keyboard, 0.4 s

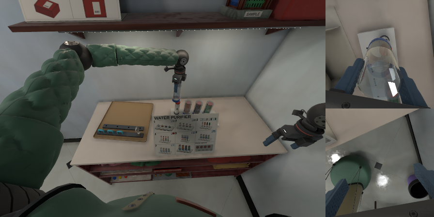R 535 503 234, 0 100 0, 99 0 -12, 110. L 101 496 648, -1 100 0, 46 1 89, 56. Base. Head 7 47. Camera 818, 0 74 68, 100 0 0

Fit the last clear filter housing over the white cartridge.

L> d15 f18 w11 q5 x14
